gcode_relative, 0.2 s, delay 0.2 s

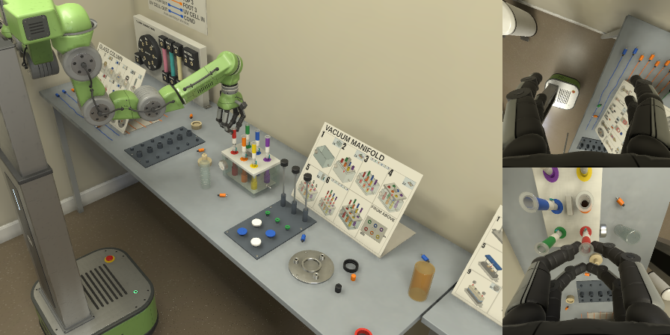R 555 -300 213, -1 -2 -100, -100 -3 1, 10, tips 19 -13 146, 18 14 147, -18 6 144, -18 -6 144. L 121 687 284, 0 -1 -100, 95 32 0, 126, tips 18 74 147, 18 -74 147, -18 -74 147, -18 74 147. Base. Camera -418 -1652 1204, 51 64 -58, 78 -62 0

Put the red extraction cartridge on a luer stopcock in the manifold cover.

T1 G91 G1 X-0.1 Y-0.3 Z-0.5 A0.0 B0.0 C0.0 S0.0
